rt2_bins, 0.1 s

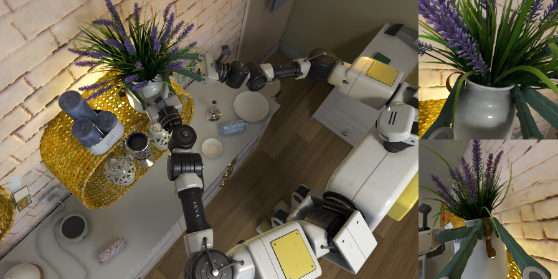R 733 274 1512, 55 71 43, 79 -62 2, 13. L 757 360 1510, 96 -27 8, -27 -96 -1, 111. Camera 253 629 2285, 25 -30 -92, -71 -70 4

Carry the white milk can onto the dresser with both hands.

0 118 126 130 128 129 128 254 118 127 130 128 129 128 66
